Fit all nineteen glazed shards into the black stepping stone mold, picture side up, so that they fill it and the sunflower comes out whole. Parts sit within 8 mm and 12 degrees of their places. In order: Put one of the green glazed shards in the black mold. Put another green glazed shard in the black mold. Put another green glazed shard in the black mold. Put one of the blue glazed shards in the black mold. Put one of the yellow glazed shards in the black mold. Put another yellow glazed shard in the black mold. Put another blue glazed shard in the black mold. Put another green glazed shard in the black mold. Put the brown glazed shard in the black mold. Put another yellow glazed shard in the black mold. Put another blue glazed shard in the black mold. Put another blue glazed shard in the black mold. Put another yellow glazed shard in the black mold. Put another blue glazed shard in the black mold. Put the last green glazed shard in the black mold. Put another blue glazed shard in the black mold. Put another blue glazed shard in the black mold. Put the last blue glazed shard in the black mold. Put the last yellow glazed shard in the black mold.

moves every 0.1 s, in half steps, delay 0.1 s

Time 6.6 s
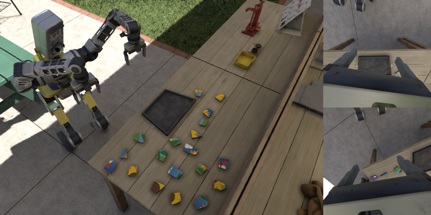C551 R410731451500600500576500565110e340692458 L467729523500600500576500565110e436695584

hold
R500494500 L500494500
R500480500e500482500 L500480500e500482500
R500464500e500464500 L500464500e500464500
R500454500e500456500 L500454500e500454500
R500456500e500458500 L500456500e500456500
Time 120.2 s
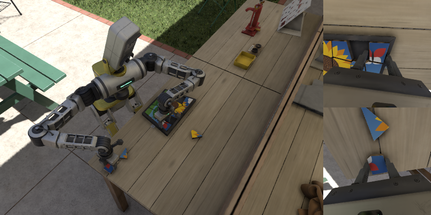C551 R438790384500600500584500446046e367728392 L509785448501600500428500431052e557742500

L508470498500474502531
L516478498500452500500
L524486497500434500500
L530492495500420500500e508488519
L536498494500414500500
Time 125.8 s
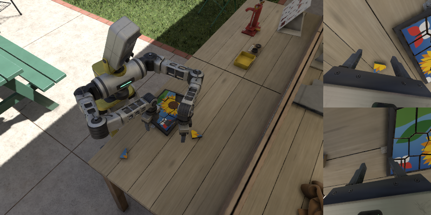C551 R488779438501600500558500582066e432716392 L529778422500600500493500600083e552735489

R387500425 L386502431
R385498425 L386502431
R385496425 L387504433
R387486425 L394502438
R389474424e348520536 L406502445498500500500
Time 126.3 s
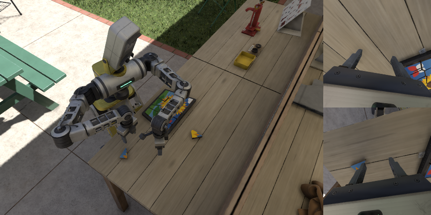C551 R458778418501600500558499582066e393720385 L499779403500600501493499600083e531735466

R396468431e367520546 L434500459
R406466439 L459500474
R433472456 L483502487
R459480472
R482488485
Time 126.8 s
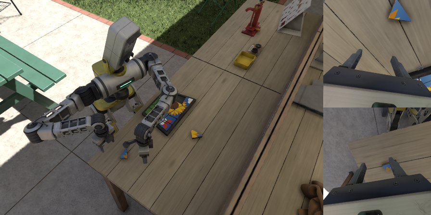C551 R432770401501600500558499582066e360727396 L483779394500600500493500600083e514734458

R494496493
hold
hold
B499500499
B492500489
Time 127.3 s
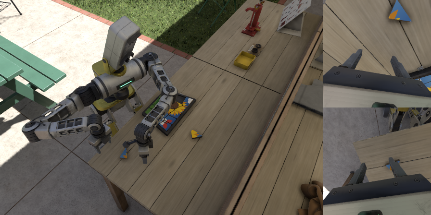C551 R431769399500600500558500582066e360727396 L483779394500600500493500600083e515734458

B480501471
R497498503 B469501455
R495498503 L494496501 B463501448
B466501452
L500500500 B476501466
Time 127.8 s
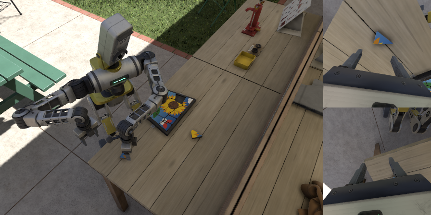C551 R409769412500600500568500573066e341727415 L460779399500600500507500600083e502734458

hold
R505502497 L506502499
hold
L500500500
hold
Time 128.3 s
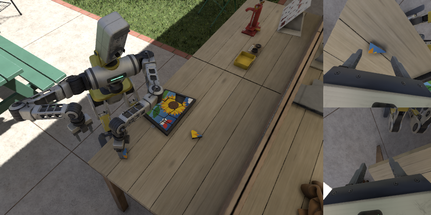C551 R403770417500600500571500571066e333727426 L454779402500600500510500599083e496734460

hold
hold
L500502500500500500497
L500512502
L501522504
L501526504
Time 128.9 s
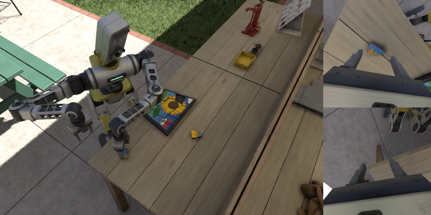C551 R403770417500600500571500570066e333727426 L454780402500600500511500599080e496734459

L501528504
L501532504
L502532502500498500500
L500526500
L500518500
